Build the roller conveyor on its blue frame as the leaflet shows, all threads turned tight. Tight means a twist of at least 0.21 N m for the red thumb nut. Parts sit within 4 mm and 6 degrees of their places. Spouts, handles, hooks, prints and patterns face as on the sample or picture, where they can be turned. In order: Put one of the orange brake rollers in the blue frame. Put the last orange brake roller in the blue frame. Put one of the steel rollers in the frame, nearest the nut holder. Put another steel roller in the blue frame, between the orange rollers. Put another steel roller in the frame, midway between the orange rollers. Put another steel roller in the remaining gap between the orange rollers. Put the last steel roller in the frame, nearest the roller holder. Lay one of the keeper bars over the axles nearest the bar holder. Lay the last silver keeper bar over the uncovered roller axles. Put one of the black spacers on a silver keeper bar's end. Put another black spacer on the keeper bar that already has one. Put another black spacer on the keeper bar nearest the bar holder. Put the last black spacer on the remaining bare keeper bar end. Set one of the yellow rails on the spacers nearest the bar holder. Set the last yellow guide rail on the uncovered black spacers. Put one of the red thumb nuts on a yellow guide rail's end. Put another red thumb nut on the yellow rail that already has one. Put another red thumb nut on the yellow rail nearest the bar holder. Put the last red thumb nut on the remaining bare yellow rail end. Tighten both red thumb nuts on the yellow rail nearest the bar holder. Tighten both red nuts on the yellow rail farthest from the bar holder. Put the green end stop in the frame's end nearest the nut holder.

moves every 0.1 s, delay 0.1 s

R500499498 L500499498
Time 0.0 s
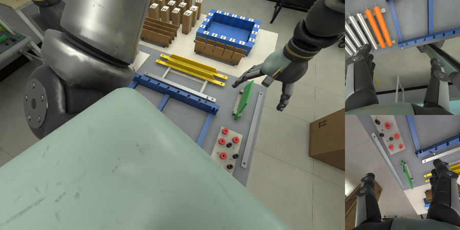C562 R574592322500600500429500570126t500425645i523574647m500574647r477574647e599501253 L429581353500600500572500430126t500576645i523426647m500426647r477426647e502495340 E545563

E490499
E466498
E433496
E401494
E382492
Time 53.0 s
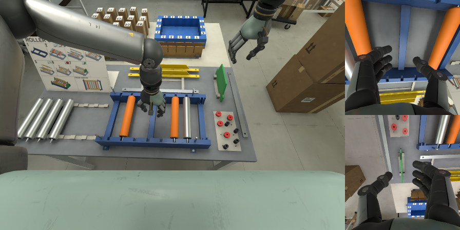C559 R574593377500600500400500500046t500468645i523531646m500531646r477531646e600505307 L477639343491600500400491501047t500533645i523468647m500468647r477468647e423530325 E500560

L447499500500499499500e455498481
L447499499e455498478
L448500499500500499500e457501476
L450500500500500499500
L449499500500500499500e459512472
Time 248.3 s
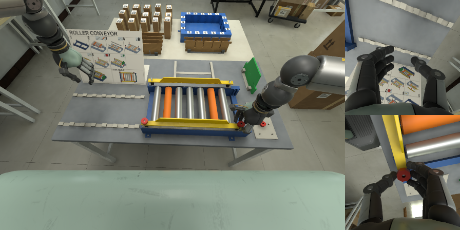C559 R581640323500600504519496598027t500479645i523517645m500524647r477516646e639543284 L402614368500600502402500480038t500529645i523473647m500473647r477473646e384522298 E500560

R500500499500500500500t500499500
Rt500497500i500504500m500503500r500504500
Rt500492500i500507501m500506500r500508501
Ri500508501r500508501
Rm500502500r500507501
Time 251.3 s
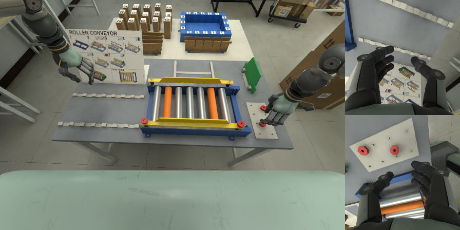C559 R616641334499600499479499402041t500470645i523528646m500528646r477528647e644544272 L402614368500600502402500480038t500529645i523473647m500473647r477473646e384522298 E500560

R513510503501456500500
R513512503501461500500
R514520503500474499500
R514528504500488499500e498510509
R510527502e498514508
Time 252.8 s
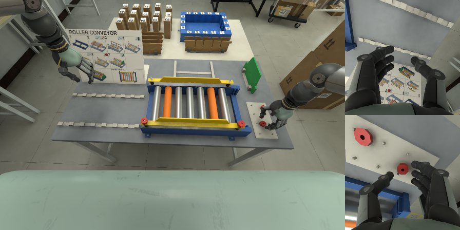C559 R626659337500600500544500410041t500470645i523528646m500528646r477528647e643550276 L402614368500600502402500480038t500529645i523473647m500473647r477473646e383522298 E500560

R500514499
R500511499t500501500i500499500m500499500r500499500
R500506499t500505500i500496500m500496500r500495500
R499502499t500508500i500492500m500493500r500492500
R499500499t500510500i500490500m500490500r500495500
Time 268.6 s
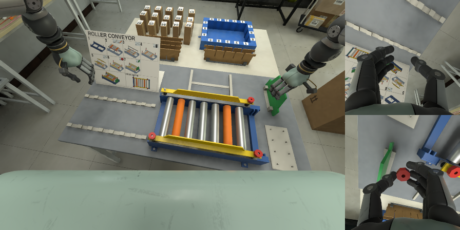C559 R635635362499600500404499473026t500479644i523517646m500523647r477517646e634540287 L402615368500600501402500480038t500529645i523473647m500473647r477473646e384522296 E500560

B508500508
hold
hold
hold
hold
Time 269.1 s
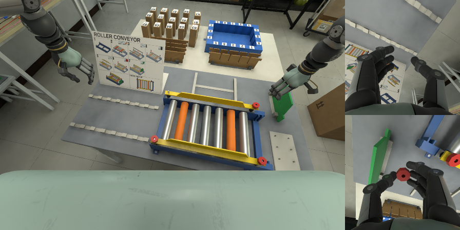C559 R635634362499600501404500473026t500479644i523517646m500523647r477517646e635540292 L402613368500600502402500480038t500529645i523473647m500473647r477473646e383522298 E500560

hold
hold
hold
hold
hold
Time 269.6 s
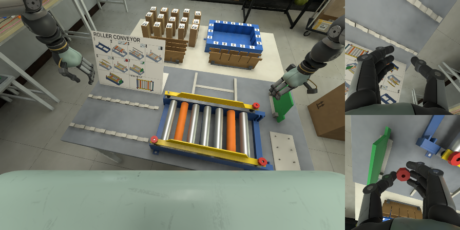C559 R635634362499600500404499473026t500479644i523517646m500523647r477517646e634540291 L402614368500600502402500480038t500529645i523473647m500473647r477473646e383522298 E500560

R493499500
R485499501500498500500
R473497501500493500500
R462496501500487500500
R455496502500477500500
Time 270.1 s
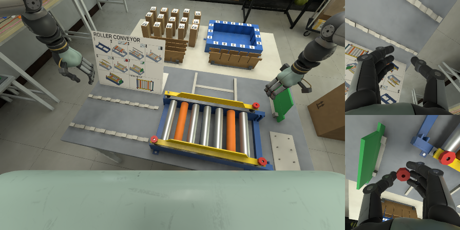C559 R626634363499600500406499466026t500479644i523517646m500523647r477517646e633540292 L402614368500600502402500480038t500529645i523473647m500473647r477473646e383522298 E500560

R454496502500469500500
R455496502500463500500m500491498e486491516
R457496502500461501500e484489517
R457497502499460501500
R459497502499461500500
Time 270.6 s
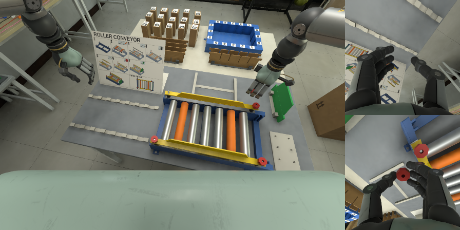C559 R602632365499600499445499416026t500479645i523517646m500522647r477517646e628536299 L402614368500600502402500480038t500529645i523473647m500473647r477473646e383522298 E500560

R458497501500461500500
R458496502500461500500
R459496502500461500500
R457497502500460501500
R458497501499460500500e471490519
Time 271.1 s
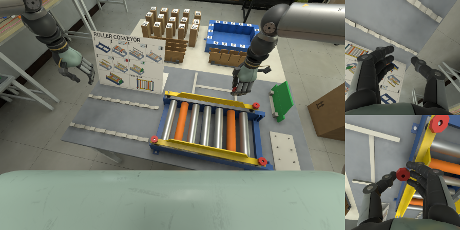C559 R579631366500600498518498402026t500479645i523517646m500522647r477517646e617532308 L402614368500600502402500480038t500529645i523473647m500473647r477473646e383522298 E500560

R459497501499461500500e468488519
R458496502500461500500
R458496502500460500500
R459497502500461500500
R458497502500461500500
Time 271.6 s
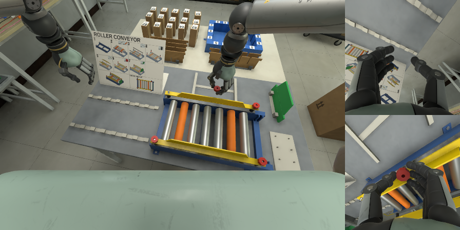C559 R556629368502600498580497440026t500479645i523517646m500522647r477517646e601526318 L402614368500600502402500480038t500529645i523473647m500473647r477473646e384522298 E500560

R456497502500462500500
R455497502500464500500
R454497502500467500500
R452497502501469500500
R453498502501468500500
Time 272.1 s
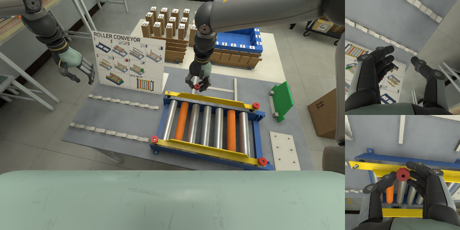C559 R531628369504600500600496505026t500479645i523517646m500522647r477517646e581523324 L402614368500600502402500480038t500529645i523473647m500473647r477473646e384522298 E500560

R454499501500466500500e454496503
R457500501500464500500
R459501502500463500500
R462504502501466501500
R466507501501472501500
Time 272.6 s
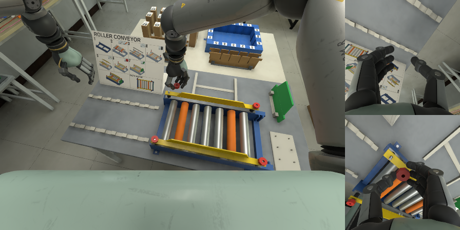C559 R506628371503600502575496565026t500479645i523517646m500522647r477517646e557521325 L402614368500600502402500480038t500529645i523473647m500473647r477473646e384522298 E500560

R479509500500484500500
R491510499
R498506499
R501501499
hold
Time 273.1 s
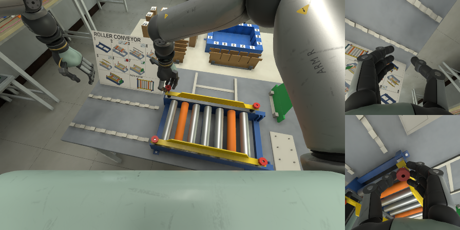C559 R498633372503600503561496579026t500479645i523517646m500522647r477517646e547524325 L403614368500600502402500480038t500529645i523473647m500473647r477473646e384522298 E500560

hold
hold
hold
R502499499
R503499499
hold
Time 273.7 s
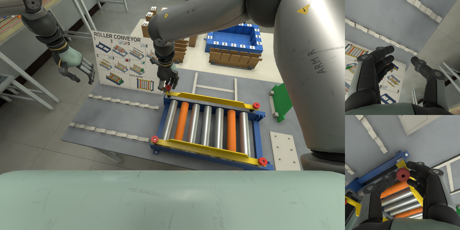C559 R498633372503600503561496579026t500479645i523517646m500522647r477517646e547524325 L402614368500600502402500480038t500529645i523473647m500473647r477473646e384522298 E500560

R502499499500499500500
hold
hold
R501501498501500500500
R502502497502500500500
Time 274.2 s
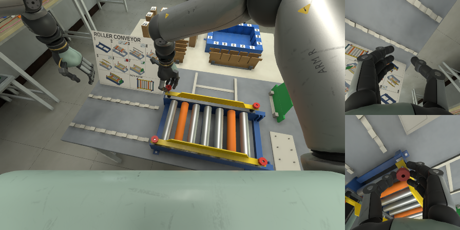C559 R498633372503600503560496580026t500479645i523517646m500522647r477517646e547524325 L402614368500600502402500480038t500529645i523473647m500473647r477473646e384522298 E500560

R502504497
R501504499
R501505499
R501505499
R501504499
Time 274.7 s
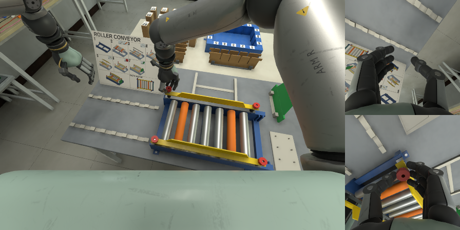C559 R499635371503600504560495580026t500479645i523517646m500522647r477517646e548525325 L402614368500600502402500480038t500529645i523473647m500473647r477473646e384522298 E500560

R501504499
R501505499
R501505499
R501504499501500500500
hold
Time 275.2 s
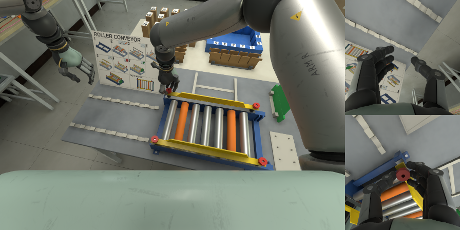C559 R499638371503600504560495579026t500479645i523517646m500522647r477517646e547527326 L402614368500600502402500480038t500529645i523473647m500473647r477473646e384522298 E500560

hold
hold
hold
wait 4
R501499499500512501500
R501500500501526502500
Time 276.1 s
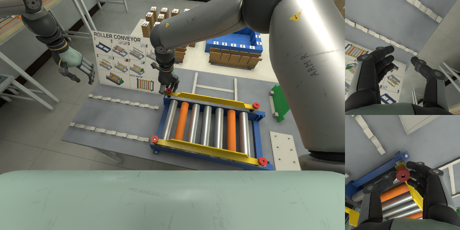C559 R499639372503600505560494579025t500479645i523517646m500522647r477517646e547527326 L402614368500600502402500480038t500529645i523473647m500473647r477473646e384522298 E500560

R501500500501540502500
R501500500502551503500
R501500500502556503500
R501499500501557503500
R501500500501556503500
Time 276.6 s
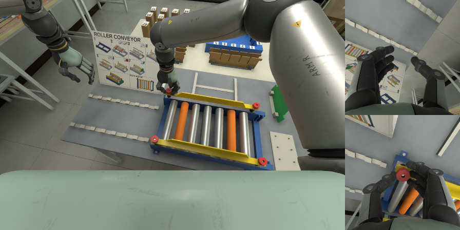C559 R499639372502600505599497513025t500479645i523517646m500522647r477517646e551534328 L402614368500600502402500480038t500529645i523473647m500473647r477473646e384522298 E500560

R502500499502557503500
R501499499502557503500
R501499499501556503500e500509501
R502500499501556503500e497503500
R501500499502556503500e498502500
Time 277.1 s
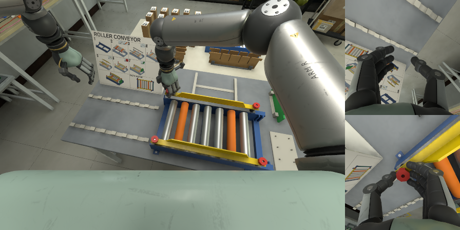C559 R499639372503600505559502419026t500479645i523517646m500522647r477517646e554541329 L402614368500600502402500480038t500529645i523473647m500473647r477473646e384522298 E500560

R501499499502556503500e498502500
R501500499502557503500e498503500
R501500499502556503500e498502500
R501499498502557503500e498500500
R501499498502556503500e499501500
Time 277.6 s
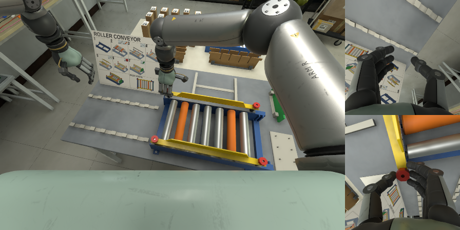C559 R499639372503600505457506410026t500479645i523517646m500522647r477517646e555541330 L402614368500600502402500480038t500529645i523473647m500473647r477473646e384522298 E500560

R501500498502556503500e498502500
R501500498501557503500e498502500
R501500499501556503500e498503500
R501499499502557503500e498502500
R500499498502557503500e498501500
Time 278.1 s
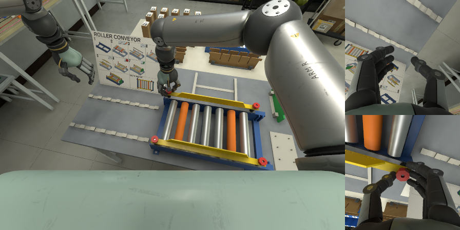C559 R499639371503600505400503494026t500478645i523517646m500521647r477517646e555541330 L402614368500600502402500480038t500529645i523473647m500473647r477473646e384522298 E500560

R500500499502557503500e498502500
R500500499501556503500e496499499
R500499499501556503500e497502500
R500499499502554503500t500504499m500494498e497502500
R500500499501540503500t500501500m500498499
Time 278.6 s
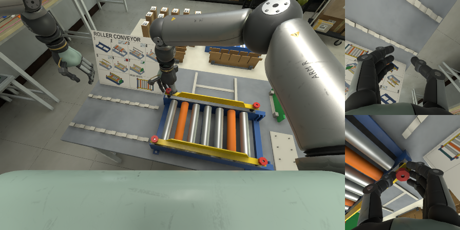C559 R499639371503600505447498585026t500478645i523517646m500521647r477517646e554541330 L402614368500600502402500480038t500529645i523473647m500473647r477473646e384522298 E500560

R501500499501522502500t500499500m500501500
R501499499501509500500i500501500r500501500
Rt500499500i500502500m500501500r500502500
R500500499500500500500m500501500
R501500499t500497500i500504500m500503500r500504500
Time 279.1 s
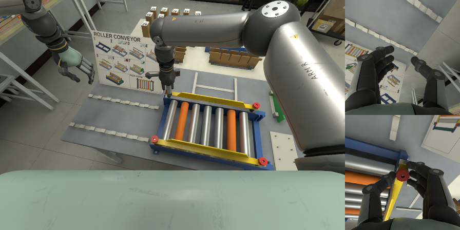C559 R499639371503600505485495599029t500476645i523518646m500523647r477517646e555542330 L402614368500600502402500480038t500529645i523473647m500473647r477473646e384522298 E500560

Rt500493500i500507501m500506500r500508501
Ri500508501r500508501
Rt500496500
Rm500501499r500504500
R501496498i500502500r500502500 L503499499
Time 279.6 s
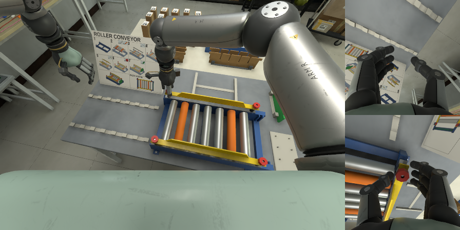C559 R499639371503600505485495599041t500470645i523526646m500528647r477526647e555542330 L402614368500600502402500480038t500529645i523473647m500473647r477473646e384522298 E500560

R501491498 L508499499
R503485498 L517500499500498500500
R508479498500499500500 L530501499500495500500
R516477497500493500500t500501499m500499500e513480498 L540502500500490500500
R528481493500480500500e527477497 L546503501500484501500
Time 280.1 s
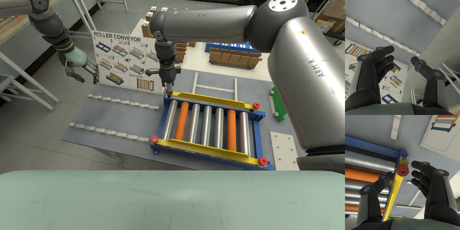C559 R500633371503600505484495599041t500470645i523528646m500528646r477528647e557539329 L410614368500600502403501477038t500529645i523473647m500473647r477473646e386522300 E500560

R536487491499468500500t500501500e535481496 L550503501500479500500
R539492491499462500500e537484494 L550503500500478500500
R537495492499459500500e534487493 L549503500500477500500
R535496492499457500500e531488492 L549503500500477500500
R533498492499456500500e527488491 L549503501500477499500e530501520
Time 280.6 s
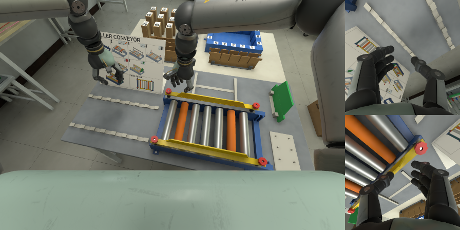C559 R517627367500600505432496573039t500471645i523528646m500527646r477528647e575528326 L436617370500600501418500443038t500529645i523473647m500473647r477473646e397523310 E500560

R531498493499456499500e523488491 L549503501500479499500e533497517
R531498493500456499500e520489490 L549503500501481500500e535500518
R530498493500456499500e518489490 L550503500501483500500e535505517
R529498493499456499500e515489490 L549504501500484499500e536508517
R529497493499455499500e518496491 L549505501500483499500e538510516
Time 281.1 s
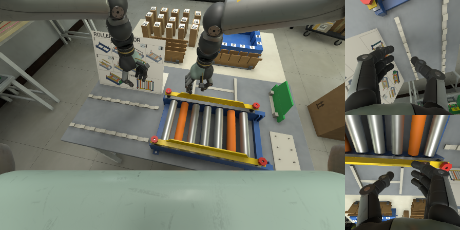C559 R534626364497600503400497499039t500471645i523528646m500527646r477528647e589521321 L463619371500600501445501416038t500529645i523473647m500473647r477473646e414524320 E500560

R529497494500455499500e521501492 L548506501501481500500e541505512
R529498494500455499500e522505492 L548508501501479500500e542505510
R529498493500455499500e521506492 L546509501501478499500e539510509
R528498493500456499500e519505492 L539512500501481499500
R528498493500455499500e520507491 L528514500501486500500
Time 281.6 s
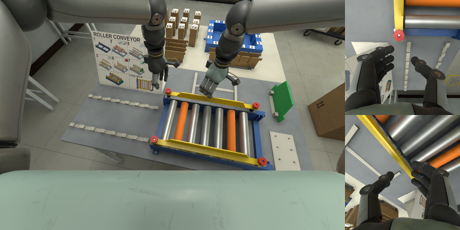C559 R550625361497600500435498424039t500471645i523528646m500527646r477528647e601521315 L489623372501600501480501402038t500529645i523473647m500473647r477473646e435527326 E500560

R527498493500455499500e519505490 L513512500501493500500
R527498493501456499500e517504490 L504509499
R527497493501456499500e517503489
R527497493500455499500
R527498493500455499500 L499499499
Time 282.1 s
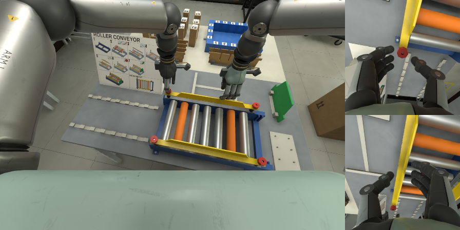C559 R566625357499600499515499401039t500471645i523528646m500527646r477528647e613523308 L498629372501600501493501400038t500529645i523473647m500473647r477473646e442532328 E500560

R527498493501456500500e517503486
R528497493501456500500e518507486
R530497492500456499500e515500485
R532498492500456500500e516503484
R534499492500457500500e519508482
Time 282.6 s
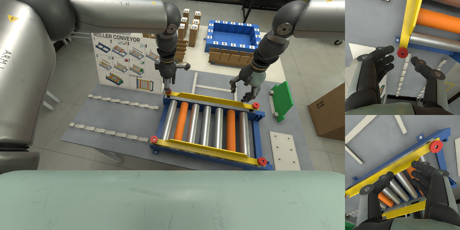C559 R582624354500600499584500445039t500471645i523528646m500527646r477528647e622523300 L498629373501600502493502400038t500529645i523473647m500473647r477473646e442532328 E500560

R535500491501458500500
R536502491501460500500
R533507492500469499500
R526511494500479499500e510514491
R514513496500490500500e506514497
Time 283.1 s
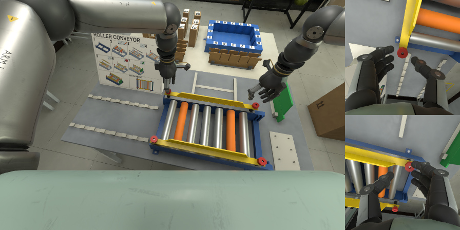C559 R601626350499600500599501515039t500471645i523528646m500527646r477528647e632527289 L497629373501600502493502400038t500529645i523473647m500473647r477473646e442532328 E500560

R505511497500497500500e501508502
R500505499e499502503
Re498501504
hold
hold
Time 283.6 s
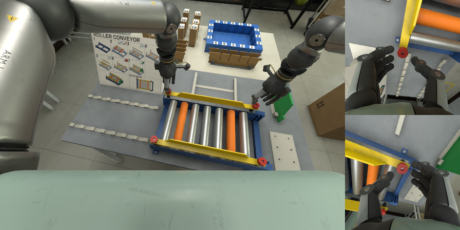C559 R605631349499600500597501525039t500471645i523528646m500527646r477528647e634531287 L497629373501600502493502400038t500529645i523473647m500473647r477473646e442532328 E500560

hold
hold
R498499498
R497498498
hold
hold
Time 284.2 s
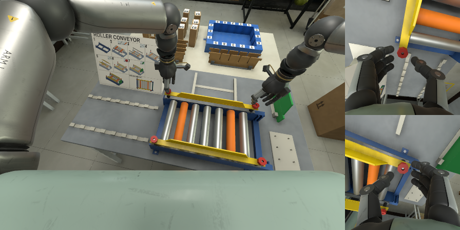C559 R605631349499600500597501524039t500471645i523528646m500527646r477528647e635531287 L497629373501600502493502400038t500529645i523473647m500473647r477473646e442533328 E500560

hold
R499501499500497499500 L498502499500497500500
R499503499500493499500 L498504499500494500500
R499505500500488500500 L498506499499490499500
R500506500500487500500t500502500i500499500m500499500r500498500 L499507499499488499500t500498500i500503500m500503500r500502500
R500509499499490500500t500505500i500495500m500496500r500495500 L498510499500491500500t500495500i500506500m500506500r500505500
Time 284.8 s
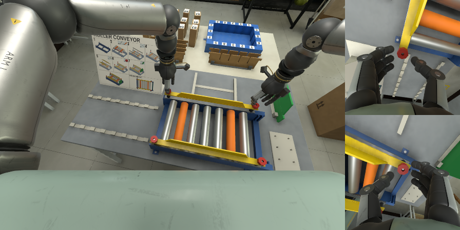C559 R605632349500600500594500534039t500471645i523528646m500527646r477528647e634531288 L497631373501600501502501400038t500529645i523473647m500473647r477473646e441534328 E500560

R499511499t500505500 L498512499t500495500
R499511499t500505500i500495500m500496500r500495500e499510505 L499512499t500495500i500506500m500506500r500505500
R499509499501503499500t500505500i500495500m500496500r500495500e501513503 L499510499500503500500t500495500r500505500
R500505499501520499500i500495500m500496500r500496500e501510502 L499505499500521500500t500496499i500503499m500503499r500502500
R500501499500540500500t500502499i500501500m500501500r500500499e500506502 L499502499500540500500t500490497i500504498m500505498r500503499
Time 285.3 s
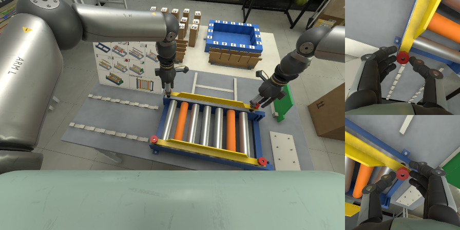C559 R605638349500600499591500541029t500476645i523522646m500523646r477521647e634535290 L497637373501600501508500400027t500524645i523480647m500479647r477479646e442539329 E500560

R500500499500551500500t500508497i500498499m500497499r500498499 L499500499500551500500t500487495i500505498m500507497r500503498
R500499499500557500500t500513495i500496498m500494498r500495498 L498500499500557499500t500489496i500503499m500507498r500503499e508484497
R500499500501558499500t500515494i500494498m500493498r500494498 L498500499500558499500i500503500m500509498r500503500
R500499499501559499500t500514495i500495499m500492498r500495499 L499499499500558500500t500490497i500502500r500502500
R501498498500559499500t500512496e500504501 L498500499500558500500
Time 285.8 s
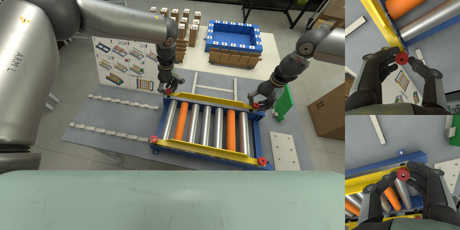C559 R605639349500600499587500451025t500480644i523517645m500523646r477516645e635539289 L497638373502600501425502434026t500521644i523485645m500478647r477483645e445532328 E500560

R501498498500557500500m500491498e498500503 L498500499500557500500t500491498m500511498
R500499497500557500500t500510497 L498499498500557500500t500493498m500509498
R500499497500557500500t500508498i500501501m500492499r500501501e501502499 L498500498500556500500t500495499i500499500r500499500
R499499497500555499500t500506498i500502501m500492498r500502501 L498500497500555500500t500496499m500509498e505497498
R499498497500555499500i500503501m500494499r500502501 L498500497500555500500t500497499i500498500m500508498r500498500e501503501
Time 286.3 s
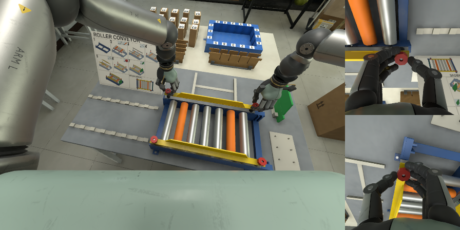C559 R606639349500600499497499400025t500481644i523514645m500523647r477514645e636540288 L497638373502600501407501536026t500520644i523486645m500477647r477484645e450524325 E500560

R498499497500555500500t500505499m500495499r500502501 L497501498500555500500e501503501
R498499497500555500500t500504499 L497500497500555500500e503501500
R498499497500555499500r500502500 L497500497500555500500t500496499m500509498e503501500
R497499498500556499500i500501500 L497500498500556500500t500495498e502503501
R497499499501555500500t500504499 L496500498500555500500t500493498i500501500m500509498r500501500e502503501
